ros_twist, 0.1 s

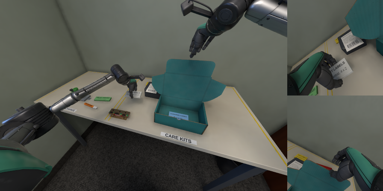R 649 -26 1168, 34 18 -92, 94 -2 34, 26, tips 15 26 124, 21 67 126, 4 68 125, -13 68 122, -28 70 109. L 604 271 914, 2 1 -100, -99 -12 -2, 49, tips 15 -10 124, 21 -75 125, 4 -75 125, -13 -74 122, -28 -90 109. Base. Head 19 30. Camera 150 29 1288, 74 28 -62, 32 -95 -5

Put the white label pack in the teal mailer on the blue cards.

right_twist: {linear: {x: 0.000, y: 0.000, z: 0.000}, angular: {x: 0.00, y: 0.00, z: 0.00}}
right_gripper: {position: 0.026}
right_thumb: {thumb_x: 0.000, thumb_y: 0.000, thumb_z: 0.000}
right_index: {index_x: 0.000, index_y: 0.000, index_z: 0.000}
right_middle: {middle_x: 0.000, middle_y: 0.000, middle_z: 0.000}
right_ring: {ring_x: 0.000, ring_y: 0.000, ring_z: 0.000}
right_little: {little_x: 0.000, little_y: 0.000, little_z: 0.000}
left_twist: {linear: {x: -0.085, y: -0.252, z: 0.056}, angular: {x: 0.00, y: 0.01, z: -0.21}}
left_gripper: {position: 0.034}
left_thumb: {thumb_x: 0.000, thumb_y: 0.000, thumb_z: 0.000}
left_index: {index_x: 0.000, index_y: 0.000, index_z: 0.000}
left_middle: {middle_x: 0.000, middle_y: 0.000, middle_z: 0.000}
left_ring: {ring_x: 0.000, ring_y: 0.000, ring_z: 0.000}
left_little: {little_x: 0.000, little_y: 0.000, little_z: 0.000}
cmd_vel: {linear: {x: 0.000, y: 0.000}, angular: {z: 0.00}}
head: {pan: 0.00, tilt: 0.00}
